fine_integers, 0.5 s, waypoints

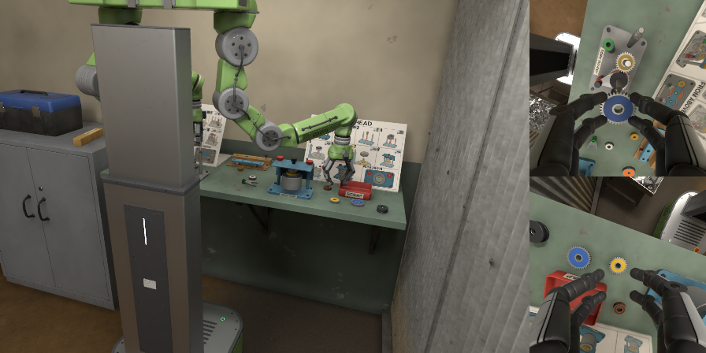R 318 -534 91, 0 0 -100, -34 94 0, 35, tips 18 -26 147, 18 25 147, -18 25 146, -18 -26 147. L 367 91 156, 0 0 -100, 95 30 0, 30, tips 19 24 146, 18 -22 146, -18 -23 146, -18 24 146. Base. Camera -1030 -613 626, 89 25 -37, 28 -96 4
31843,-53418,9092,5412,-30935,-8,3525,1808,-2577,14691,1842,2548,14690,-1842,2539,14619,-1842,-2566,14685,36673,9061,15642,18561,25332,-66,2993,1869,2379,14576,1842,-2214,14559,-1842,-2270,14563,-1842,2363,14578,0,0,0

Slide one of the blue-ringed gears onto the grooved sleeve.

31806,-53396,9202,5413,-30938,5,3435,1803,-2576,14695,1842,2542,14695,-1842,2546,14614,-1842,-2568,14690,36054,11172,15042,18406,25465,4,1497,1779,1174,14178,1942,-315,13860,-1742,-459,13958,-1742,273,13786,-17,33,2
